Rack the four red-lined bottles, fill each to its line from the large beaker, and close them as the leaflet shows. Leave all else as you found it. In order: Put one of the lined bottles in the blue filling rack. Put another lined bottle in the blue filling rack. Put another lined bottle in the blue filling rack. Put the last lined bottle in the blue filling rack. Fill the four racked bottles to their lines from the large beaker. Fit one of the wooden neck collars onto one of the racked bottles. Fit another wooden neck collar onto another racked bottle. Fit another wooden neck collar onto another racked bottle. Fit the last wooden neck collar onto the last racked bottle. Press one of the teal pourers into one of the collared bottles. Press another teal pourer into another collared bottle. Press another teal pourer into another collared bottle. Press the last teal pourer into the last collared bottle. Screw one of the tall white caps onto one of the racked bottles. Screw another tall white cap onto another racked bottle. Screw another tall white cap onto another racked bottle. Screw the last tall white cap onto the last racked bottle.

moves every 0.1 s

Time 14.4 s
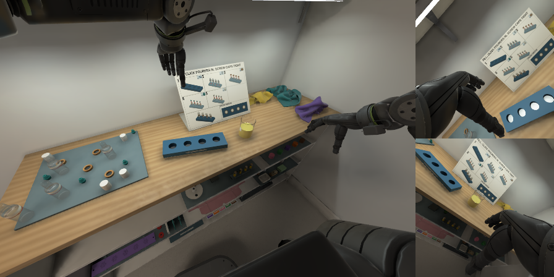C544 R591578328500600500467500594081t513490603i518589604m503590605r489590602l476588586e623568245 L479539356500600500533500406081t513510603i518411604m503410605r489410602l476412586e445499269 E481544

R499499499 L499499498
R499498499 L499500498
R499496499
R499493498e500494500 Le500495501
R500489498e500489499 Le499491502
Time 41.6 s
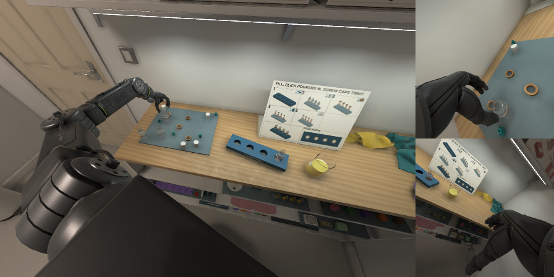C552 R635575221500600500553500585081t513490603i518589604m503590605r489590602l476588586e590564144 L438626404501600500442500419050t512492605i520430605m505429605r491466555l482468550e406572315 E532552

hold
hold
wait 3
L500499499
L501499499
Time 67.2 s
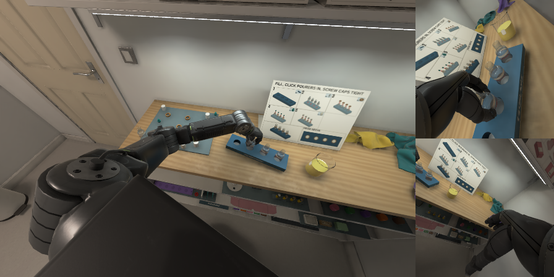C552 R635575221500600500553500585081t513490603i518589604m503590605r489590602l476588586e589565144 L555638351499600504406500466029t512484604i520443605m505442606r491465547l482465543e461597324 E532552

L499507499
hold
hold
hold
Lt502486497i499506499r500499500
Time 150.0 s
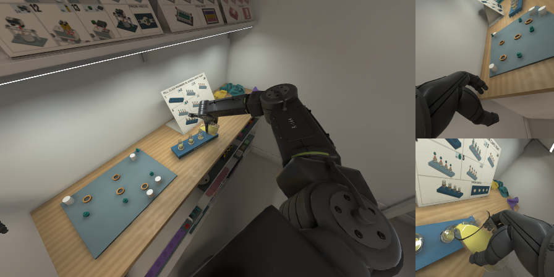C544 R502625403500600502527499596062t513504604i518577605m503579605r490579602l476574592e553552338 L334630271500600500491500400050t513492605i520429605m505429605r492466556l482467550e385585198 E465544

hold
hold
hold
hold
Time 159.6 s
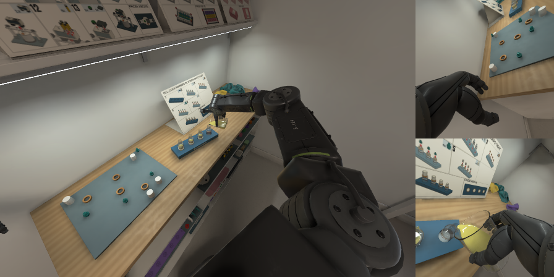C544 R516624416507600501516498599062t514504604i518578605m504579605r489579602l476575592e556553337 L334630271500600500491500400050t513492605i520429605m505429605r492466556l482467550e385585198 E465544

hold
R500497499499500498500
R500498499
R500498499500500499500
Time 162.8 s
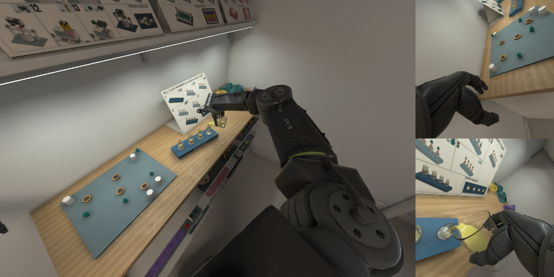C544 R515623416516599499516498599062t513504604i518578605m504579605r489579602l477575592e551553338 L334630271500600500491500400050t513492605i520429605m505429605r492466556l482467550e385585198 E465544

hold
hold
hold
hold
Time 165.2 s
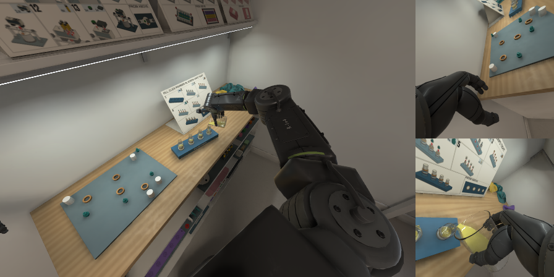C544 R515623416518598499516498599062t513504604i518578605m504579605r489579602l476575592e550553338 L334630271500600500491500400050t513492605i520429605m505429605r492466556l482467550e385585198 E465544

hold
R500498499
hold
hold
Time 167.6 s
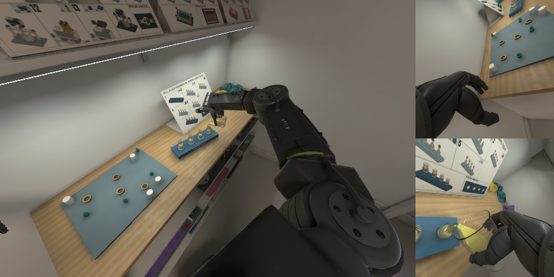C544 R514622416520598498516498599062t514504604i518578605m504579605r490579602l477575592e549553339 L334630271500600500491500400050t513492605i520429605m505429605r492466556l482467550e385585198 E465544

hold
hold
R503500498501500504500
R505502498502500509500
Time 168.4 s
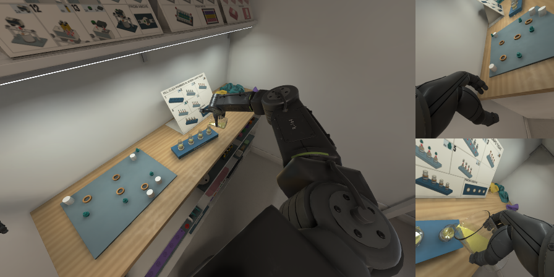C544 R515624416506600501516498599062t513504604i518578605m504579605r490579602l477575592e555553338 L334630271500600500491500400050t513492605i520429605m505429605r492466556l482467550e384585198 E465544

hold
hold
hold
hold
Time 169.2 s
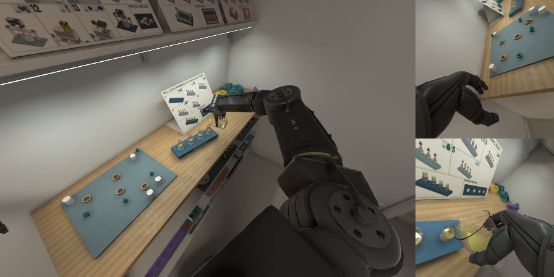C544 R516624416505600501516498599062t513504604i518578605m504579605r490579602l477575592e556553337 L334631271500600500491500400050t513492605i520429605m505429605r492466556l482467550e385585198 E465544

hold
hold
hold
hold
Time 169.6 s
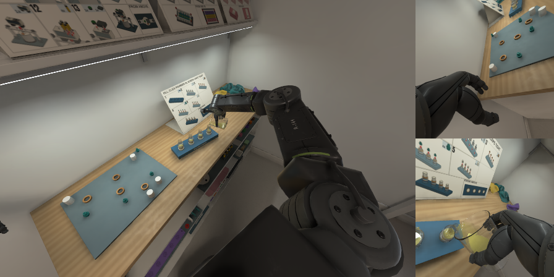C544 R516624416505600501516498599062t513504604i518578605m504579605r490579602l477575592e556553337 L334631271500600500491500400050t513492605i520429605m505429605r492466556l482467550e385585198 E465544

hold
R501495498500500503500
R500490498501500506500
R496484496502500510500
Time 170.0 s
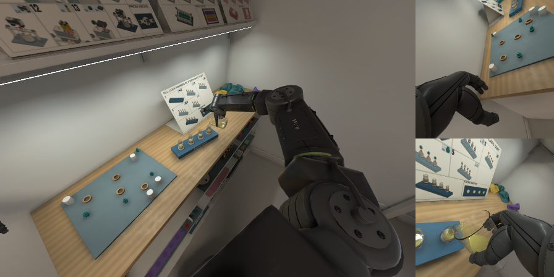C544 R515623415502600502516498599062t513504604i518578605m504579605r490579602l477575592e557553337 L334631271500600500491500400050t513492605i520429605m505429605r492466556l482467550e385585198 E465544

R492481494502500514500
R485480491503500518500
R480481490503500521500
R475483488503500523500
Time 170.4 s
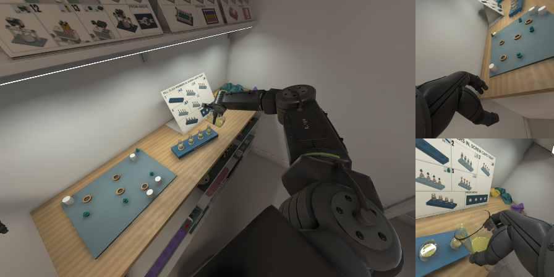C544 R511618414486599504517498599062t513504604i518578605m504579605r490579602l477575592e563551336 L334631271500600500491500400050t513492605i520429605m505429605r492466556l482467550e384585198 E465544

R472486486503500524500
R471489485504500525500
R470491485504500525500e510503496
R470492485504500525500e508506498
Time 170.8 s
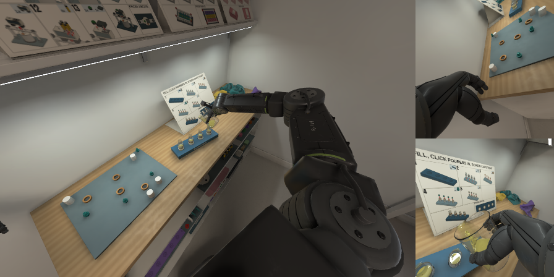C544 R500614410459591509517498598062t513504604i518578605m504579605r490579602l477575592e568552334 L334631271500600500491500400050t513492605i520429605m505429605r492466556l482467550e384585198 E465544

R469493485504500524500
R469494485503500524500
R469495485503499524500
R469495485503499525500
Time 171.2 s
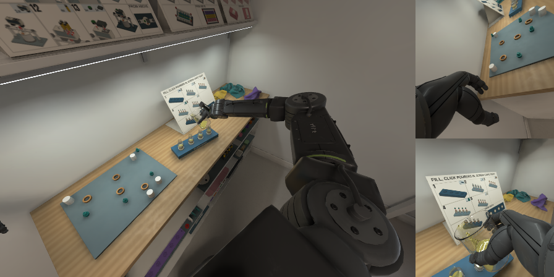C544 R490612406438577512517499598062t513504604i518578605m504579605r490579602l477575592e570555333 L334630271500600500491500400050t513492605i520429605m505429605r492466556l482467550e385585198 E465544

R469495485504500525500
R469495485504500525500
R468495485504500524500
R468495485504500525500
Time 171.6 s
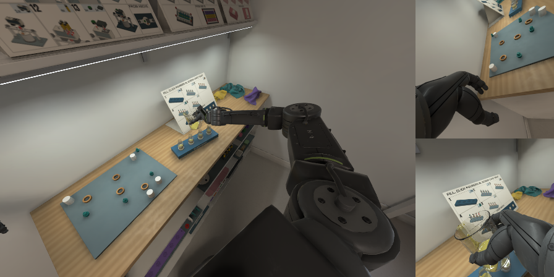C544 R479610402420559514517499598062t513504604i518578605m504579605r490579602l477575592e570563333 L334630271500600500491500400050t513492605i520429605m505429605r492466556l482467550e384585198 E465544

R468495485504500524500
R466495484503500522500e488547493
R462494483503500519500e483548492
R455494481502500513500e473546494
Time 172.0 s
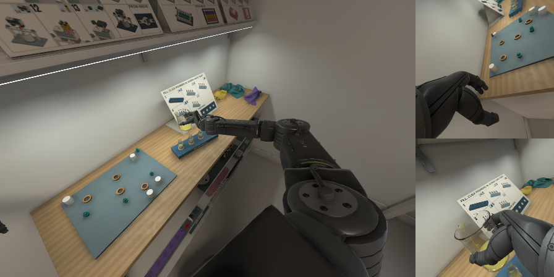C544 R467608397409539516517500599062t513504604i518578605m504579605r490579602l477575592e568575331 L334630271500600500491500400050t513492605i520429605m505429605r492466556l482467550e384585198 E465544

R450495480e465539496
R450500480e462530498
R455506481e463525498
R468511486e471522496
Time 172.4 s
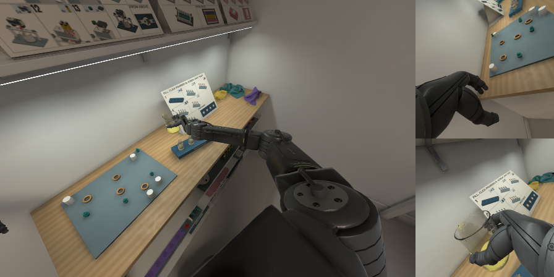C544 R452608391408535516517500599062t513504604i518578605m504579605r490579602l477575592e558586330 L334631271500600500491500400050t513492605i520429605m505429605r492466556l482467550e385585198 E465544

R481515490500500501500e479522494
R491511495e487516494
R497507497
hold
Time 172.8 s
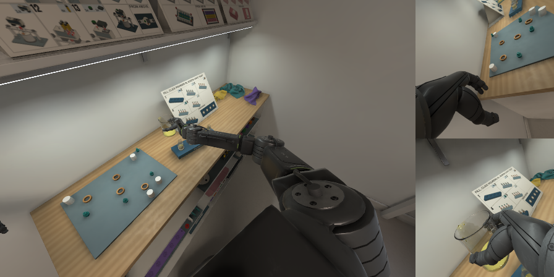C544 R449612390407534516517500599062t513504604i518578605m504579605r490579602l477575592e553591328 L334631271500600500491500400050t513492605i520429605m505429605r492466556l482467550e385585198 E465544

hold
hold
hold
hold
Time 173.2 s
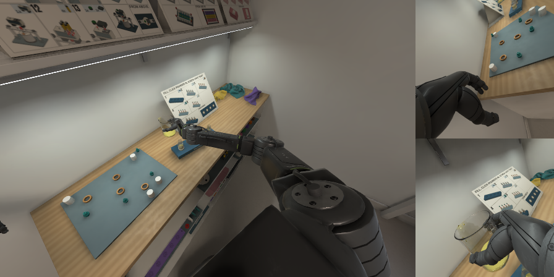C544 R448612390407534516517500599062t513504604i518578605m504579605r490579602l477575592e553591328 L334631271500600500491500400050t513492605i520429605m505429605r492466556l482467550e385585198 E465544

hold
R502499500
hold
hold
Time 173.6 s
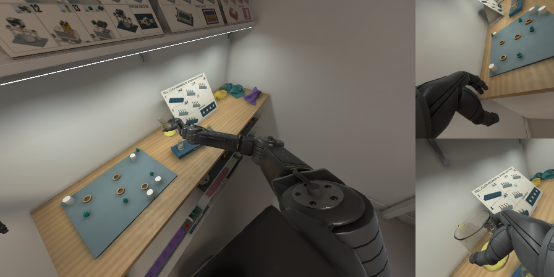C544 R449612390407534516517500599062t513504604i518578605m504579605r490579602l477575592e553591328 L334631271500600500491500400050t513492605i520429605m505429605r492466556l482467550e385585198 E465544

hold
hold
B501497499
B505490496
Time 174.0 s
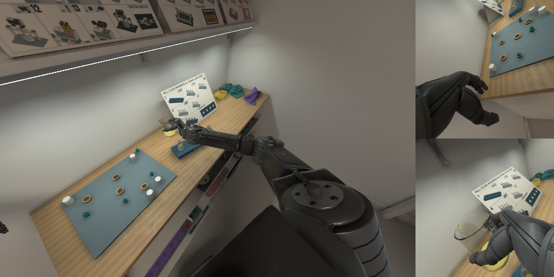C544 R449612390407534516517500599062t513504604i518578605m504579605r490579602l477575592e553591328 L334631271500600500491500400050t513492605i520429605m505429605r492466556l482467550e385585198 E465544

R502499500 B510479491
B515467487
Rt502541491i499478499m500485499l500501500 B519456483
B522448479
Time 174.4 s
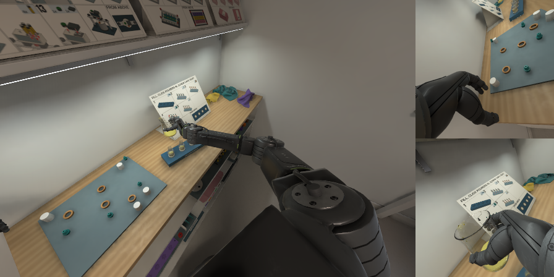C544 R449612391407534516517500599062t513504604i518578605m504579605r490579602l477575592e551591327 L335631272500600500491500400050t513492605i520429605m505429605r492466556l482467550e384585196 E465544

B525442477
B527439475
B527437475
B526438475
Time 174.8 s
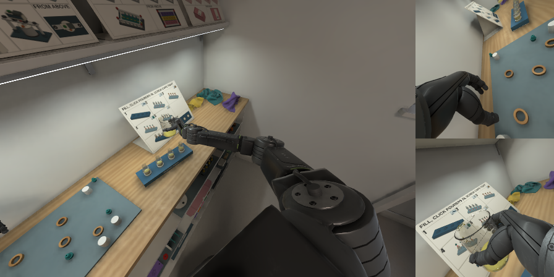C544 R449612390407534516517500599062t513504604i518578605m504579605r489579602l477576591e551591325 L334631271500600500491500400050t513492605i520429605m505429605r492466556l482467550e383585194 E465544

B525441477
B523447479
B520455482
B515465485
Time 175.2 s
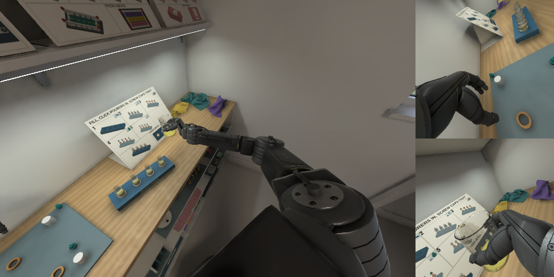C544 R448612390407534516517501599062t513504604i518578605m504579605r489579602l477576591e551591325 L334630270500600500491500400050t513492605i520429605m505429605r492466556l482467550e383585194 E465544

B511476490
B505488495
hold
hold
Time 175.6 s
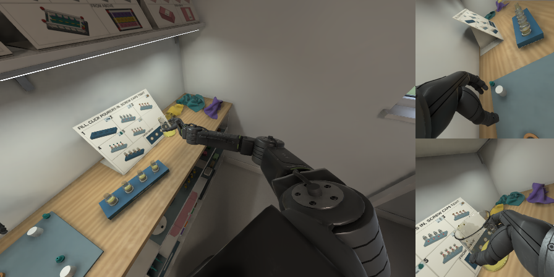C544 R448612390407534516517500599062t513504604i518578605m504579605r489579602l477576591e553591328 L334630270500600500491500400050t513492605i520429605m505429605r492466556l482467550e384585197 E465544

hold
hold
hold
hold
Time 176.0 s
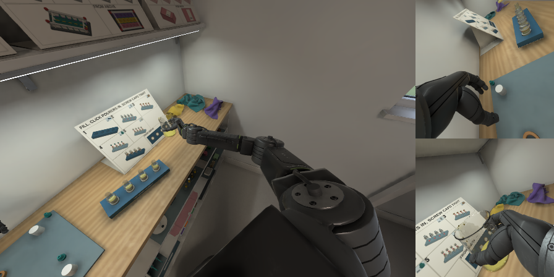C544 R449612390407534516517500599062t513504604i518578605m504579605r489579602l477576591e553591328 L334631271500600500491500400050t513492605i520429605m505429605r492466556l482467550e385585198 E465544

hold
hold
R503505497500502500500
R507514497500503500500
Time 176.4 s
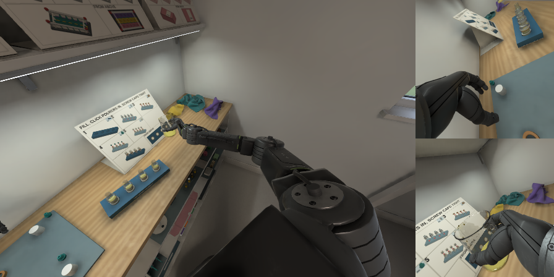C544 R449613390408534517518500598062t513504604i518578605m504579605r489579602l477576591e553592328 L334631271500600500491500400050t513492605i520429605m505429605r492466556l482467550e385585198 E465544

R511526495500506500500e499525485
R515536493500508500500e498537475
R519546491500511500500e496547465
R521553489500512500500e492551457
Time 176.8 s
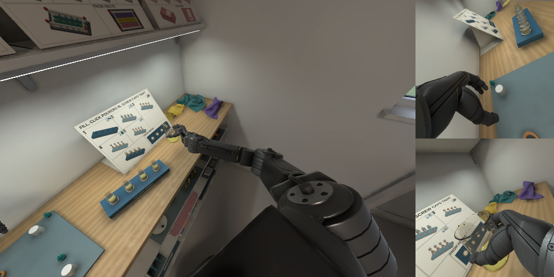C544 R452621389409534522524500597062t513504604i518578605m504579605r489579602l477576591e553600322 L334630271500600500491500400050t513492605i520429605m505429605r492466556l482467550e385585198 E465544

R519555491501512500500e487548455
R515551493501511500500e481543456
R510542495500508500500e480532465
R505532497e481523473
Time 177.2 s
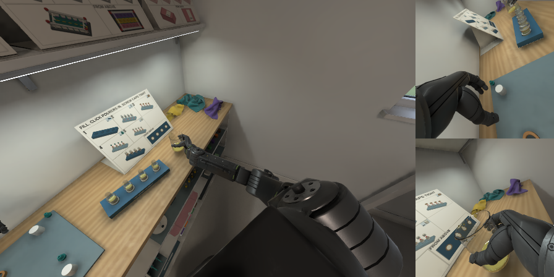C544 R457638387412534533535500594062t513504604i518578605m503579605r489579602l477576591e549614309 L334631271500600500491500400050t513492605i520429605m505429605r492466556l482467550e385585198 E465544

R503520498e486513484
Rr500494500l500498501e491507491
hold
hold
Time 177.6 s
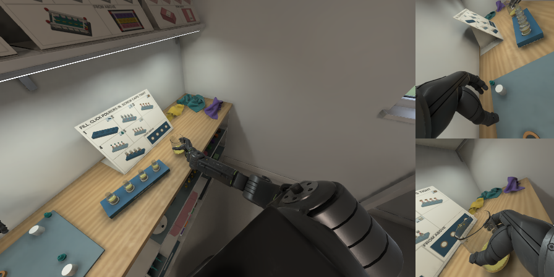C544 R457642387413534534536500593062t514504604i518578605m503579605r489579602l477575592e546617305 L334631271500600500491500400050t513492605i520429605m505429605r492466556l482467550e385585198 E465544

hold
hold
R501501499
R501503499500501500500
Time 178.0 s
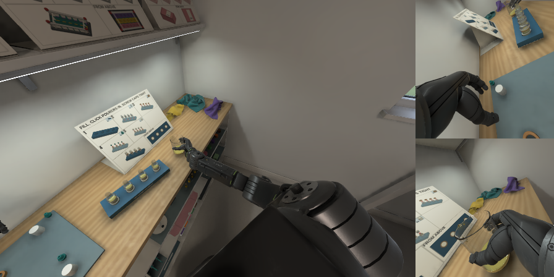C544 R457643387413534534537500593062t514504604i518578605m503579605r489579602l477575592e546618305 L334631271500600500491500400050t513492605i520429605m505429605r492466556l482467550e385585198 E465544

R501505500
R502506500
R502507500l501500500
R502507500
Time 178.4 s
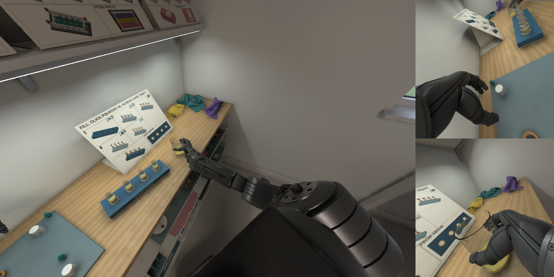C544 R457645387413535535537500593062t514504604i518578605m503579605r489579602l477575592e545618304 L334631271500600500491500400050t513492605i520429605m505429605r492466556l482467550e385585198 E465544

R501507500e491506493
R501505500e491505493
R501499500e499499501
hold
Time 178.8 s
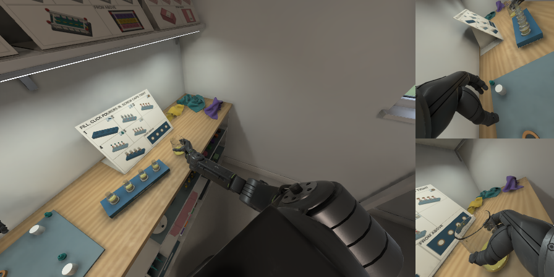C544 R457645387413534535537499593062t514504604i518578605m504579605r489579602l478575592e543619303 L334631271500600500491500400050t513492605i520429605m505429605r492466556l482467550e385585199 E465544

hold
R501499500
Rt500541490l499500500
hold
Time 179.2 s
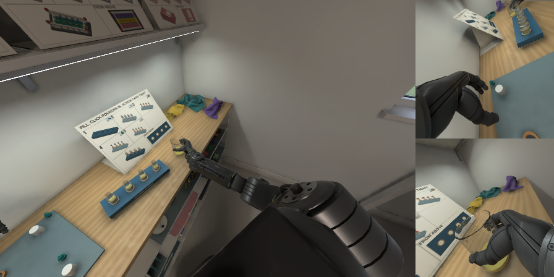C544 R457645387413535535537500593062t514504604i518578605m504579605r489579602l477575592e544619304 L334631271500600500491500400050t513492605i520429605m505429605r492466556l482467550e385585199 E465544

hold
E511501
E535504
E567508
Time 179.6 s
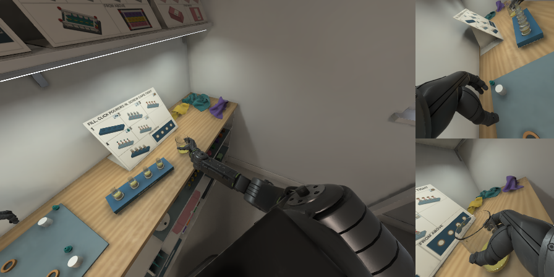C545 R468645390416535541544500590062t513504604i518578605m504579605r489579602l477575592e549619300 L337631282500600500484500401050t513492605i520429605m505429605r492466556l482467550e383585207 E469544

E601512
E629516
E648518
E655519
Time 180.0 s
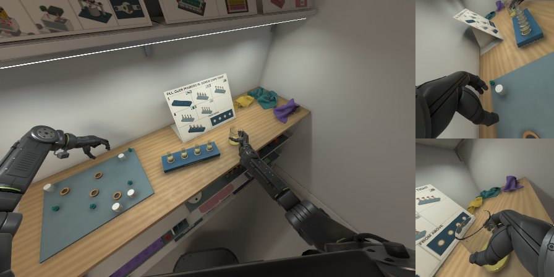C548 R553644385447535578583500556062t513504604i518578605m504579605r489579602l477575592e578617267 L386629357500600500437500422050t513492605i520429605m505429605r492466556l482467550e388584269 E499548

E650518
E635516
E609513
E574509
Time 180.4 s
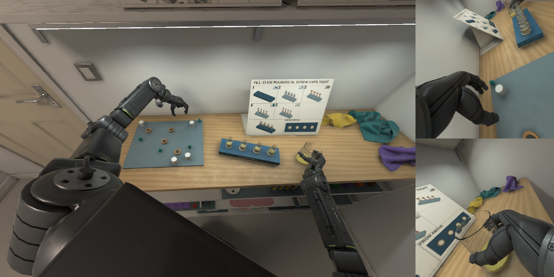C552 R626642335496535594600500504062t513504604i518578605m504579605r489579602l477575592e587616221 L470628399500600500406500467050t513492605i520429605m505429605r492466556l482467550e425582323 E530551

hold
hold
hold
hold
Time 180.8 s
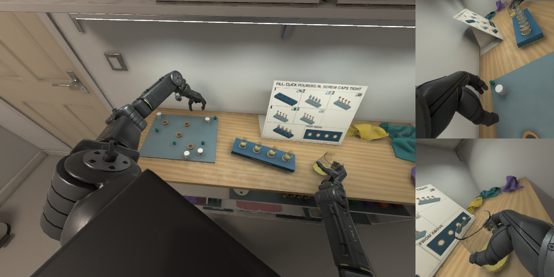C553 R636642323505535594600500495062t513504604i518578605m504579605r489579602l477575592e585616213 L486628401500600500403500476050t513492605i520429605m505429605r492466556l482467550e434582330 E536552

hold
hold
hold
Rt499522498i499489500m501493499r500497500
